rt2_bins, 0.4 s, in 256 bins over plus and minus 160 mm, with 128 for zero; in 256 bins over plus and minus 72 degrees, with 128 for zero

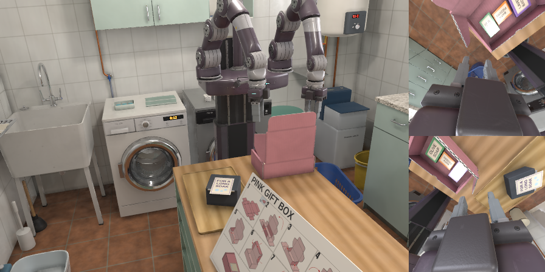R 463 -89 284, 4 3 -100, 80 -60 1, 47. L 413 181 238, 2 -2 -100, -82 -57 0, 34. Base. Camera 1639 -556 746, -90 18 -39, 22 97 -6

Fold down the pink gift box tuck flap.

0 138 140 148 126 130 175 128 94 114 89 129 130 88 163 128 128 128
